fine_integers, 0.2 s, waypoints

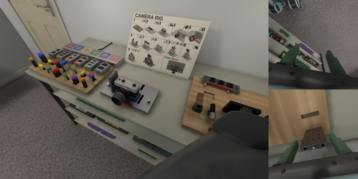R 104 -836 104, 0 0 -100, 58 -81 0, 82. L 367 272 270, 0 0 -100, 42 91 0, 70. Base. Head -27 47. Camera 200 -36 467, 61 -31 -73, -45 -89 0
10425,-83619,10368,-29862,-9626,32,8190,36748,27152,26976,-6811,-30648,-20,6973,0,0,0,-4650,8123

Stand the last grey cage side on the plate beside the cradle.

10431,-83612,10348,-29919,-9645,133,4190,36746,27151,26976,-6811,-30647,-21,6973,-9,-1,0,-4658,8124
